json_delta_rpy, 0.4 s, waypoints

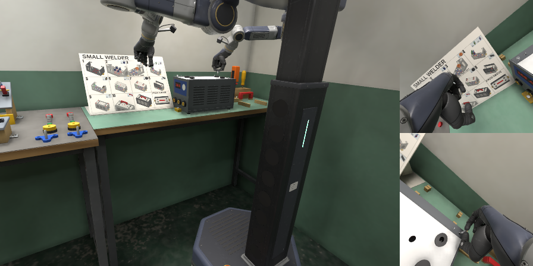R 506 -142 1015, 0 0 -100, 100 8 0, 0, tips 18 35 106, 19 54 108, 7 45 65, -10 42 57, -21 41 52. L 467 305 1037, 0 0 -100, -100 -1 0, 16, tips 17 -25 106, 17 -69 107, 7 -43 74, -10 -41 66, -21 -39 60. Base. Camera -550 689 1104, 78 -53 -34, -55 -83 5

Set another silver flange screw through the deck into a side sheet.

{"right": {"position": {"x": 0.2, "y": 0.0, "z": -8.0}, "thumb": {"thumb_x": 0.6, "thumb_y": 4.0, "thumb_z": -1.9}, "index": {"index_x": 0.6, "index_y": -3.6, "index_z": -1.9}, "middle": {"middle_x": 0.0, "middle_y": 0.0, "middle_z": -0.1}, "ring": {"ring_x": -0.2, "ring_y": 0.3, "ring_z": -0.1}, "little": {"little_x": 0.4, "little_y": 0.0, "little_z": -0.1}}, "left": {"thumb": {"thumb_x": 0.0, "thumb_y": 0.1, "thumb_z": 0.0}, "index": {"index_x": -0.1, "index_y": 0.0, "index_z": -0.1}, "middle": {"middle_x": 0.0, "middle_y": -0.3, "middle_z": -0.2}, "ring": {"ring_x": -0.1, "ring_y": -0.2, "ring_z": -0.6}, "little": {"little_x": 0.3, "little_y": 0.1, "little_z": -0.1}}}
